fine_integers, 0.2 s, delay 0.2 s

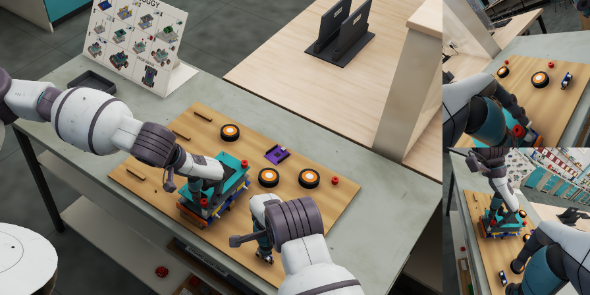R 632 -249 990, -1 0 -100, 72 69 0, 13, tips 21 34 153, 23 81 155, 8 54 93. L 704 -31 889, -3 1 -100, -88 48 3, 0, tips 5 -42 154, 39 -66 155, 9 -56 87. Base. Camera 111 -545 1905, 54 42 -72, 61 -79 0
63229,-24853,99008,-12289,-28864,41,1297,2139,3431,15294,2319,8141,15520,815,5394,9253,70390,-3057,88863,15871,-26841,-414,0,508,-4194,15431,3867,-6621,15526,877,-5556,8689,0,0,0

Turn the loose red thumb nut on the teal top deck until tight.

63227,-24857,99018,-12290,-28865,40,1291,2151,3430,15291,2311,8121,15518,806,5401,9272,70391,-3059,88863,15865,-26846,-410,1185,2268,-3393,15324,2355,-7475,15513,877,-5558,8673,-2,-12,-3
